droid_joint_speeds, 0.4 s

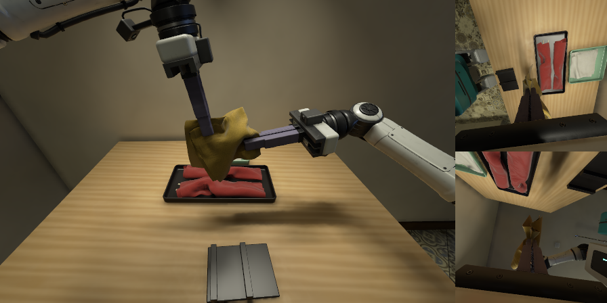R joints 68 44 -56 84 143 -68 -71, 498 -49 243, -11 98 -17, -99 -12 -5, 3. L joints 119 17 -92 66 -58 99 146, 494 44 282, -3 -20 -98, 100 2 -3, 3. Torso joints 315. Base. Head 0 34. Camera 158 0 452, 82 0 -57, 0 -100 0

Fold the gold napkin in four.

[-0.30, -0.03, 0.21, 0.07, -0.02, 0.16, -0.01, 0.96, 0.13, -0.30, -0.13, -0.15, -0.17, 0.17, 0.02, 1.00, 0.003, 0.000, 0.000, 0.000, 0.00, 0.00]
